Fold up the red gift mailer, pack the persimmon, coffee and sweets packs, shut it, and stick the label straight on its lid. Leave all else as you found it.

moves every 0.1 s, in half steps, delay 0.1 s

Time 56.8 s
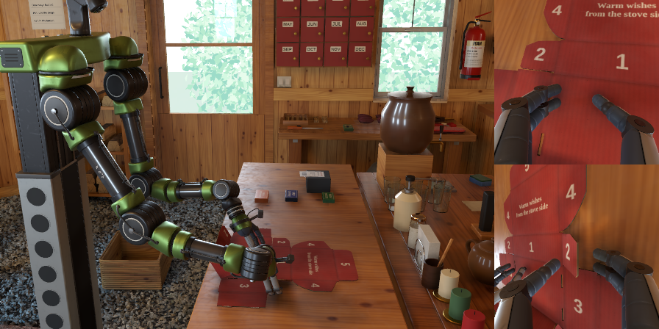C518 R522695580528582550503551414048t500467646i512532647m488532647e427640566 L511699641551585514500516401046t500532645i512470647m488470647e404654687

hold
hold
R500504522t500506500i500495500m500495500
R503504544500496500500
R504488556494494501500i500495500m500495500
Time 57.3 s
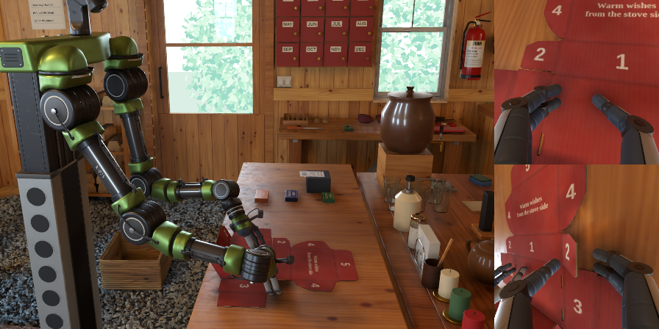C518 R522695580528582550503551414047t500468646i512531647m488531647e427640566 L511699641551585514500516401046t500532645i512470647m488470647e404654687

R506466558486494500500t500504500i500495500m500495500
R507454564482498500500t500507498i500495499m500495499
R506454574480500502500t500515495i500489497m500489497 Lt500508503
R505474586484502502500t500518493i500486496m500487496
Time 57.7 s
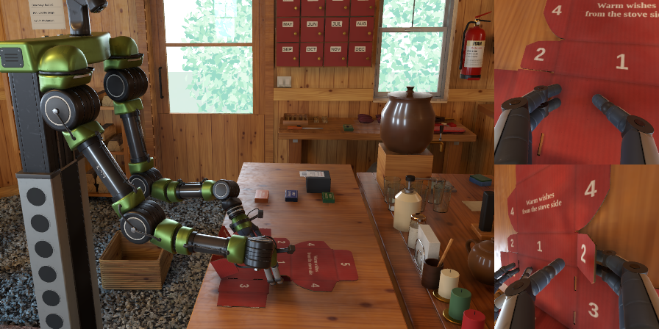C518 R523692590527585546505546412034t500475645i512526647m488525647e426642571 L511699641551585514500516401046t500532645i512470647m488470647e404654687

R506496590490502501500t500496502i500500501m500501501
R505522584t500490504m500506502
R506538570498502500500t500487504m500508502
R503534546m500506501 Lt500508501
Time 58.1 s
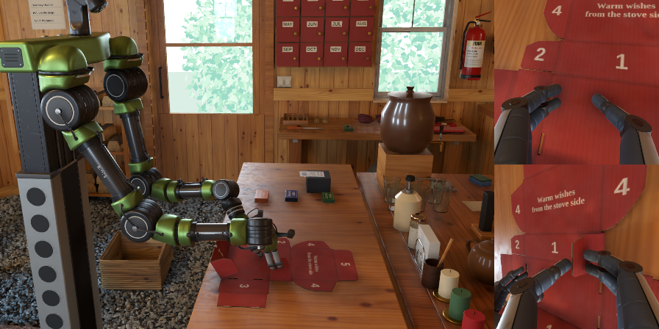C518 R524689603526588539504540408024t500480644i512521646m488521646e424643577 L510698641551585514500516401046t500532646i512470647m488470647e404654687

R502518522498500500500t500498500i500501500m500503501
R506498499489502507500
R512482485477504515500
R515474474468508520500m500500501
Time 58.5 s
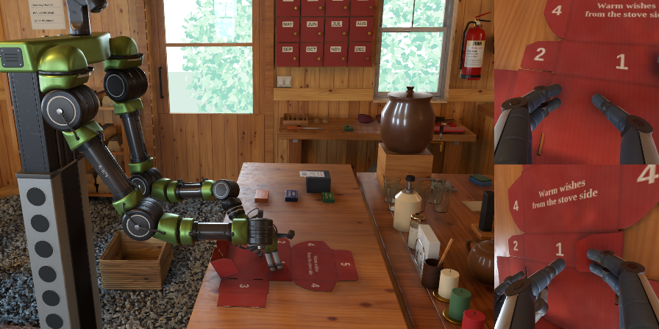C518 R524693609526589537503538408033t500474645i512524647m488526647e424643579 L511698641551585514500516401046t500532646i512470647m488470647e404654687

R517474470462508518500m500499500
R516480466457508515500
R516484464457508509500t500504500i500496500m500498499
R512490460469506507500t500503499i500497499m500495499
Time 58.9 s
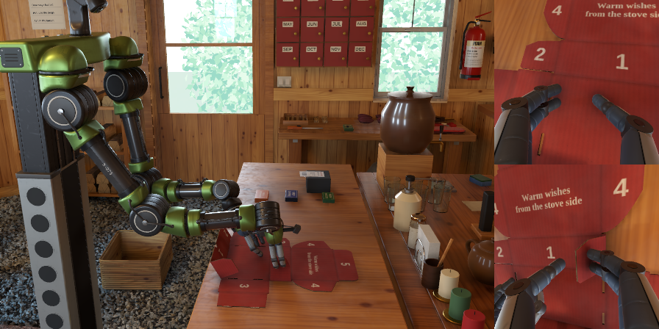C518 R527690604517597518496519402033t500474645i512524647m488526647e430640581 L511698641551585514500516401046t500532646i512470647m488470647e404654687

R505494457481504508500t500507498i500494498m500493498 Lt500508501
R503498453491502511500t500507498i500494498m500492498
R501498456495502513500t500506498i500494498m500493498
R500500466t500500501i500500501m500499501
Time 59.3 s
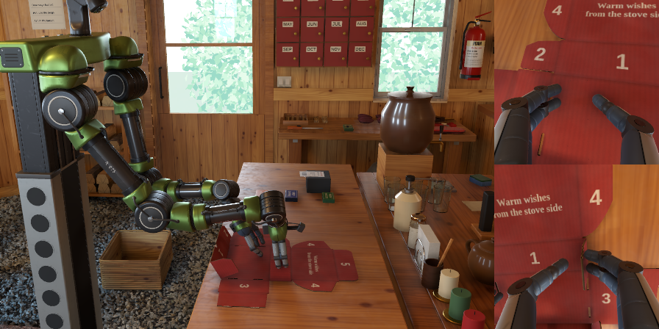C518 R528688598513599504493505400022t500481644i512519645m488520646e433638581 L511699641551585514500516401046t500532645i512470647m488470647e404654687

Rt500506498i500495499m500495499
R499500492500500502500t500496503i500504502m500503502 Lt500508502
Rt500500502i500499501m500498501
Rt500500502i500498501m500498501
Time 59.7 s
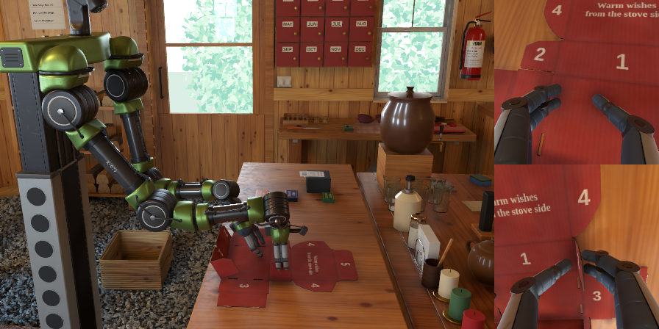C518 R528688594509600503492503400014t500485643i512516645m488516645e435637580 L511699641551585514500516401046t500532645i512470647m488470647e404654687

Rt500504500m500496500
Rt500505500i500496500m500495500
Rt500504500i500496500m500495500
Rt500504500i500496500m500495500
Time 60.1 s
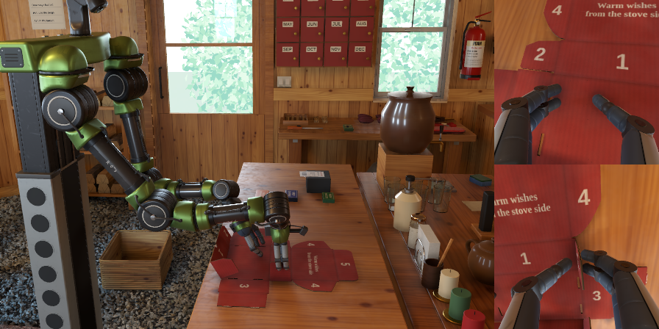C518 R528688594509600503492503400012t500485645i512514646m488514646e435636580 L511699641551585514500516401046t500532645i512470647m488470647e404654687

Rt500505500i500496500m500495500 Lt500508503
Ri500496500m500495500
Rt500504500i500496500m500495500
Rt500501500i500495500m500499500 Lt500508502
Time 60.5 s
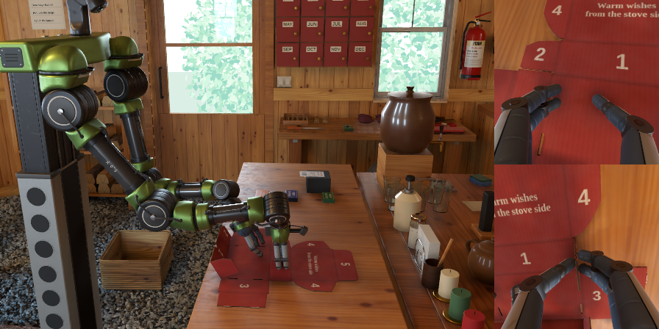C518 R528688594509600503492503400002t500490645i512510646m488509647e435636580 L511698641551585514500516401046t500532646i512470647m488470647e404654687

Rt500499500i500495500
Rt500509495i500494497m500492496
Rt500519490i500488494m500485493
Rt500527485i500482490m500480490
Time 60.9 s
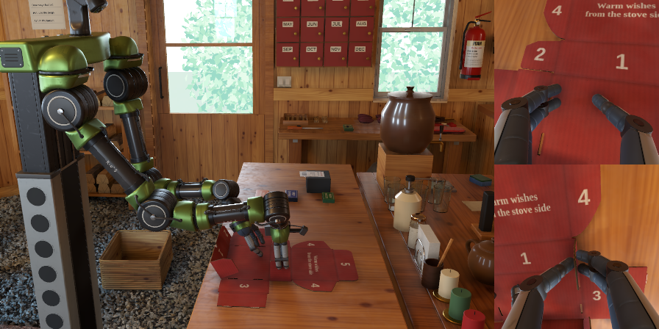C518 R528688594509600503492503400000t500490646i512507647m488508647e435636580 L510698641551585514500516401046t500532646i512470647m488470647e404654687

Rt500525486
Rt500523486i500482490m500480490
Lt500508501
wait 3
R488496499500500486500
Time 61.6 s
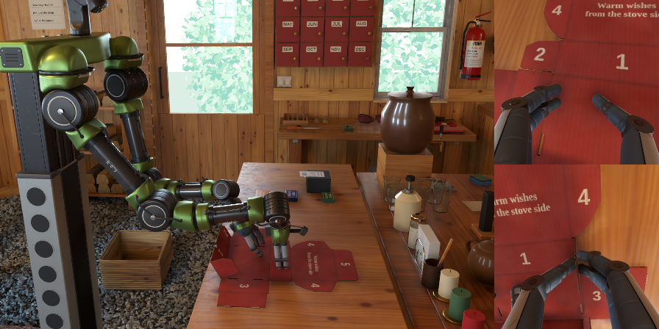C518 R528688594509600503492503400000t500493644i512507646m488507646e435636580 L511699641551585514500516401046t500532645i512470647m488470647e404654687

R474490501499500470500
R462486500497500458500
R456486501497498454500
R452490501499498454500
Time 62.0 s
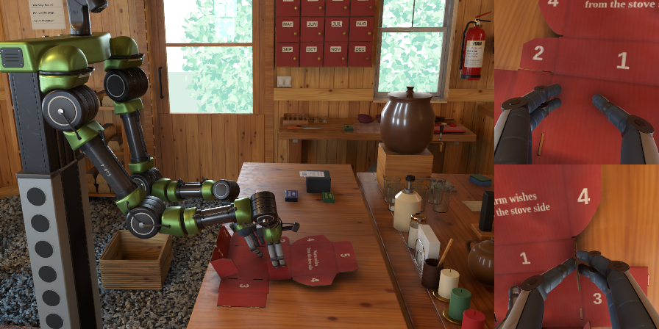C518 R525687594524597502493504400000t500493644i512507646m488507646e426642580 L511699641551585514500516401046t500532645i512470647m488470647e404654687

R450494501499498454500
R448496500499498454500
R444502500499496454500
R438510501499494454500
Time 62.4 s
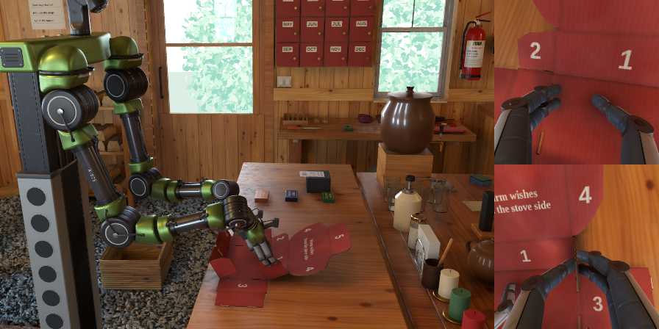C518 R518685594549587501495504400000t500493644i512507646m488507646e407651581 L510699641551585514499516401045t500532645i512470647m488470647e404654687

R432518501499492454500
R428530502495492456500
R428540502494494462500 Lt500509503
R436548505493494469500
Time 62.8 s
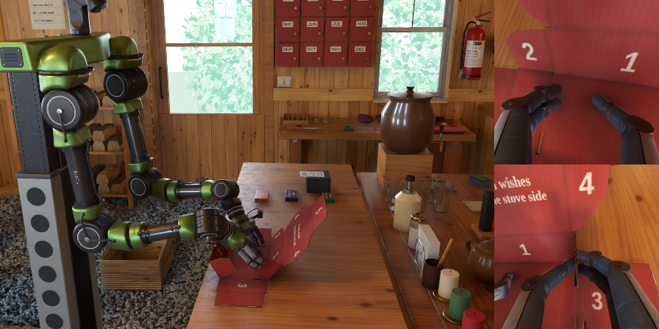C518 R509686594570571502500503400000t500493644i512507645m488507647e387655583 L510699641551585514499516401045t500532645i512470647m488470647e404654687

R450550505493494477500
R470548503496496486500t500522487m500479488
R484544502
R494540501500498500500
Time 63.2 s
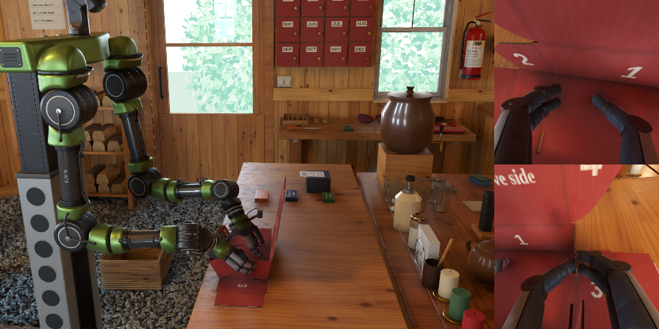C518 R502691595580560502502500400000t500493644i512507645m488507647e373655584 L510698641551585514500516401046t500532646i512470647m488470647e404654687

R500540500
Lt500509501
hold
R508524499
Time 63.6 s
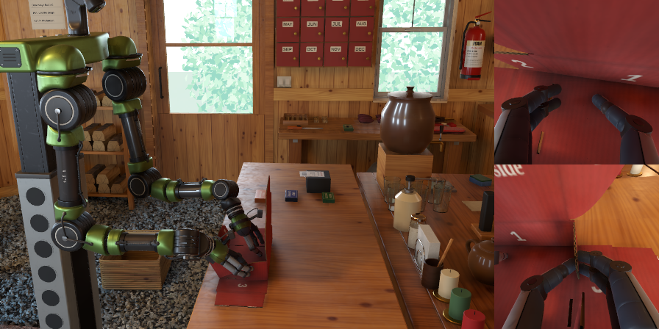C518 R501694595581559502503500400000t500494643i512507644m488508647e371655584 L510698641551585514500516401046t500532646i512470647m488470647e404654687

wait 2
R504526500501500508500 L493488507t500494501i500509500m500509500
R502526498499500510500 L491452511505502508500t500489500i500512500m500512500
L490436517491504507500t500487500i500512500m500512500
R500526500 L494432521474506505500t500486499i500513500m500513500
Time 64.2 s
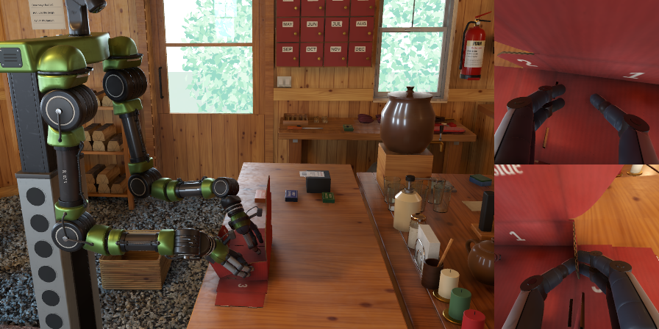C518 R501694595580560502502500400000t500494643i512507644m488507647e371655584 L509695643549586515499517402032t500526646i512477647m488477647e404654687

R500526500501498508500 L491452529462508504500t500495499i500502499m500502499
L491462531456510505500t500492497i500507498m500507498
L492470535452510505500t500497500i500504500m500504500
L494474537452510505500t500496501
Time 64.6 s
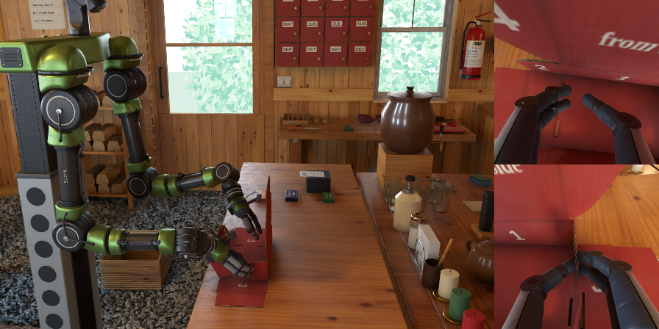C518 R501694595579561502503500400000t500494643i512507644m488508647e371655584 L508687647547588494494497400014t500516644i512485646m488485646e402654690

L497478545452510503500i500503501m500503501
L502482554452510501500t500496499i500504499m500504499
L512488573452508499500t500486494i500511496m500512496
L524496592451508497500t500499500i500500499m500500499
